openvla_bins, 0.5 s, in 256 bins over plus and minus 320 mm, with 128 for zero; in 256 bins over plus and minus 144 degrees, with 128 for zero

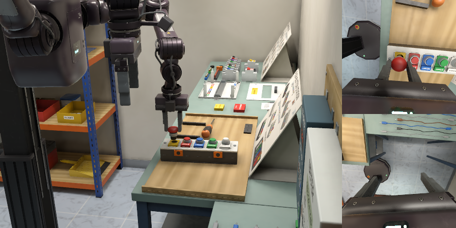R -90 -51 946, 4 93 35, -7 36 -93, 110. L 7 49 1545, 4 93 35, 98 3 -18, 38. Base. Camera 711, -4 -93 -35

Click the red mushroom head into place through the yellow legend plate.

128 128 128 128 128 128 255 129 131 129 128 129 128 64 128 128 128
